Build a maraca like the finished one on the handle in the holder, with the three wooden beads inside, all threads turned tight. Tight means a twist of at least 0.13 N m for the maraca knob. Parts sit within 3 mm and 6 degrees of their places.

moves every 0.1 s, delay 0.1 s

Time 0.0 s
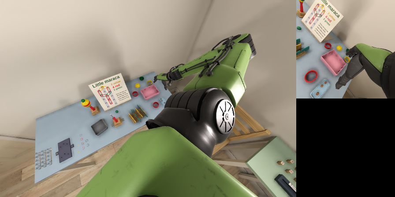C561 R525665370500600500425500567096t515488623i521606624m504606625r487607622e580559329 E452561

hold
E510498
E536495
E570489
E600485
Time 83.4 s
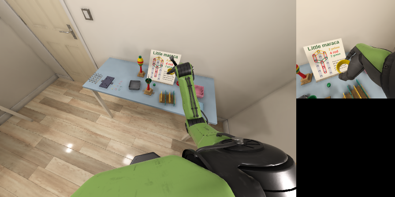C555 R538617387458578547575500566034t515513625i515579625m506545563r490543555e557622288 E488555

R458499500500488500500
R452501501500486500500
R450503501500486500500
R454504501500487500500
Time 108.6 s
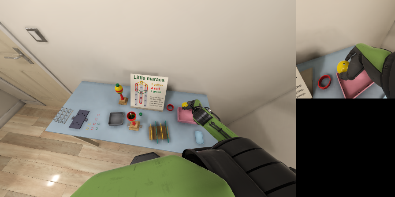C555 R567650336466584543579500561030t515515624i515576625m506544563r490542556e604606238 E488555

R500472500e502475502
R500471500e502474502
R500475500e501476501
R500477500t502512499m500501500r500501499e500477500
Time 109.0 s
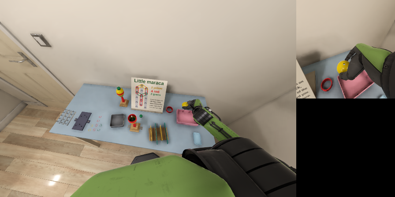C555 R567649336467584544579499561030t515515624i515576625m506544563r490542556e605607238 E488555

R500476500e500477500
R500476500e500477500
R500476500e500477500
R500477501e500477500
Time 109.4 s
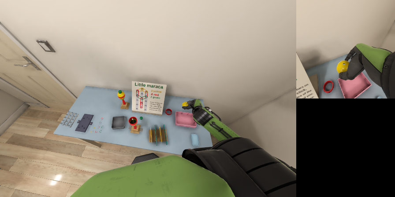C555 R567649336467584543579500561031t516515624i515576625m506545563r490543555e605606238 E488555

R500476501e500477500
R500476500e500477500
R500477500e500478500
R500481500e497480499
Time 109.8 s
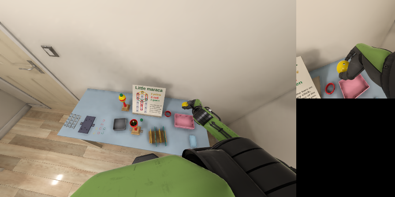C555 R567649336467584543579500561031t516515624i515576625m506545563r490543555e605607238 E488555

R500488500e497487499
R500495500e499494499
hold
hold
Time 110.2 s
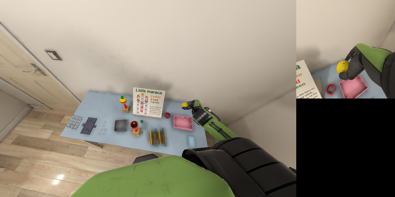C555 R567650336467584543579500561031t516515624i515576625m506545563r490543555e604608238 E488555

B500500503
B500500512
B500500526
R499499501 B500500541
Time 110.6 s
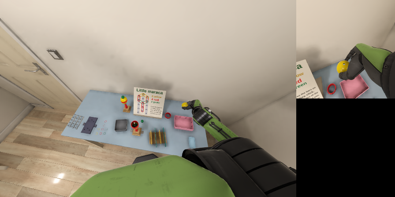C555 R567650336466584543579500561031t516515624i515576625m506545563r490543555e604608238 E488555

B500500553
R498500501 B500500563
B500500570
B500500575
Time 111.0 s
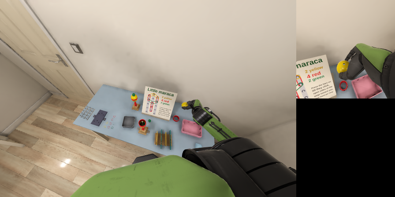C555 R567650336466584543579500561031t516515624i515576625m506545563r490543555e604608235 E488555

R499499500 B500500578
B500500579
B500500577
Rt500512498 B500500572
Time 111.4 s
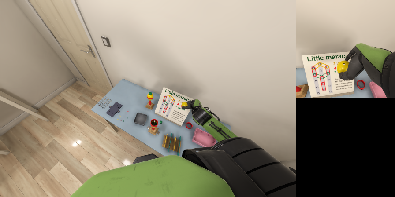C555 R566650336467584543579500561031t516515624i515576625m506545563r490543555e604608235 E488555

B500500564
B500500554
B500500542
R501500499 B500500529
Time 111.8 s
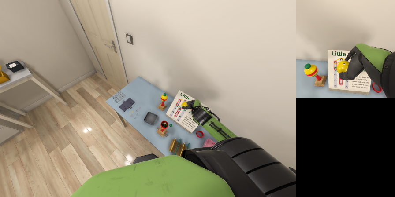C555 R566650336467584543579500561031t515515624i515576625m506545563r490543555e604608238 E488555

B500500516
R502500499
hold
hold
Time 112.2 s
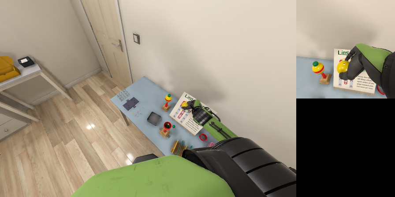C555 R567650336467584543579500561031t515515624i515576625m506545563r490543555e604608238 E488555

hold
hold
R495503492500493500500
R490506483500487500500
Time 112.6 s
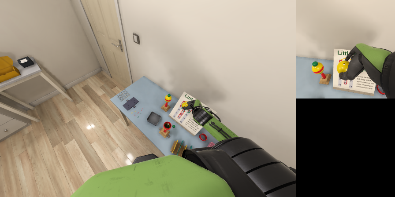C555 R566651335465584542577500564031t515515624i515576625m506545563r490543555e605606237 E488555

R487507479500483500500
R485508479500482500500
R484508479500482500500
R484508479500483500500
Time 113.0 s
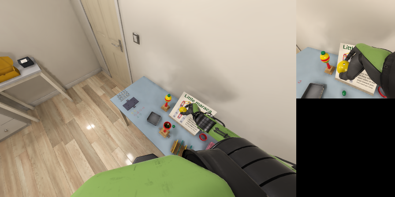C555 R559654325455584531556500583031t515515624i515576625m506545563r490543555e610598233 E488555

R485507479500483500500
R487506478500482500500
R489504478500482501500
R489503479500482501500
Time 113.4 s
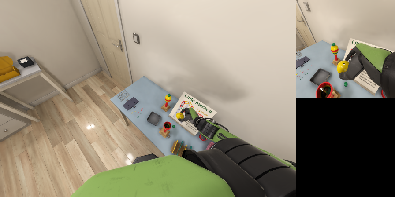C555 R554656317449584520537500593031t515515624i515576625m506545563r490543555e615591232 E488555

R489503480500483500500
R490502480500485500500
R490502482
R491502485500499500500
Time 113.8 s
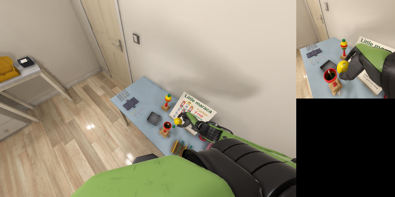C555 R549658308446584510518500598031t515515624i515576625m506545563r490543555e617586231 E488555

R494502490
R497501495500502500500
R499500499
hold
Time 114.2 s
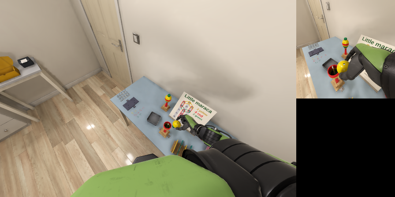C555 R548658306447584511520500598031t515515624i515576625m506545563r490543555e615589227 E488555

hold
R500500500
hold
hold
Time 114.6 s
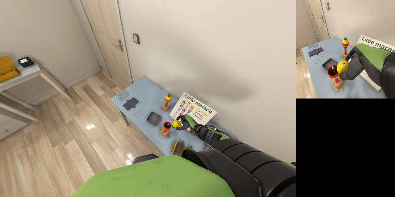C555 R548658306447584511520500598031t515515624i515576625m506545563r490543555e615589227 E488555

R495500500500507500500
R489500501500514500500
R482500501500516500500
R477501502500514500500
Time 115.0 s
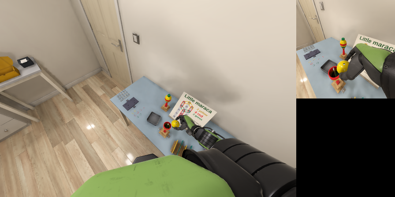C555 R543658307449584521537500593031t515515624i515576625m506545563r490543555e604602217 E488555

R476505503500510500500
R478508505499506500500
R486512504
R493513501
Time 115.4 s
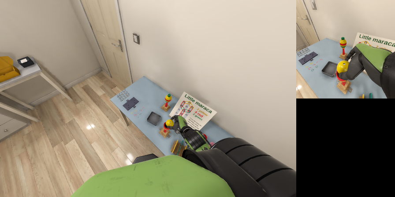C555 R536662309451584524545500590031t515515624i515576625m506545563r490543555e582618208 E488555

R498513499
R499511499
R500508500
R500506500
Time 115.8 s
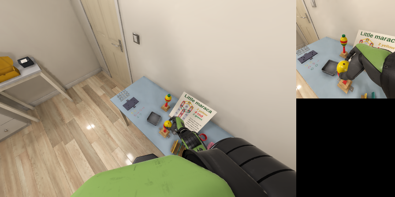C555 R535666309451584524544500590031t515515624i515576625m506545563r490543555e578620207 E488555

R500505500500500500500
R500504500
R500503500
R500502500
